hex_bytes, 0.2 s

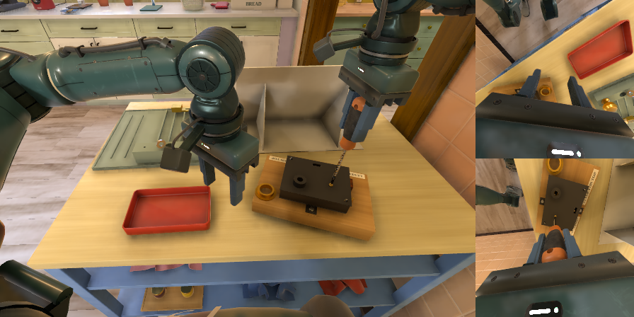R 207 236 343, 0 100 -1, -15 1 99, 33. L -26 298 258, 0 100 2, -74 -1 67, 54. Base. Head 19 42. Camera 470, 0 67 74, 100 0 0

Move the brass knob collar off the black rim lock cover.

7FF80C805803803D0AFFF80080080080080080081C800800800800800
